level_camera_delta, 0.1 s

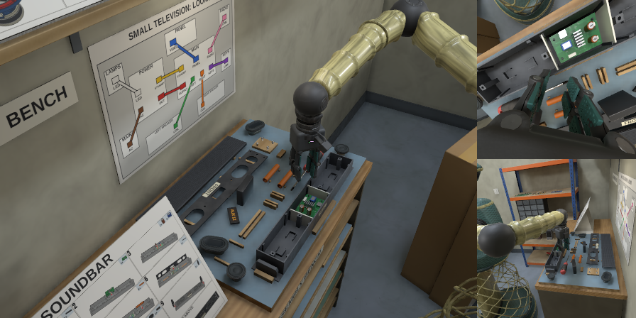R 180 795 946, 1 100 -1, -96 1 -27, 34. Base. Camera 897, 0 62 78, 100 1 0

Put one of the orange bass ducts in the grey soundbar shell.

R481504520500541501503 B500500500
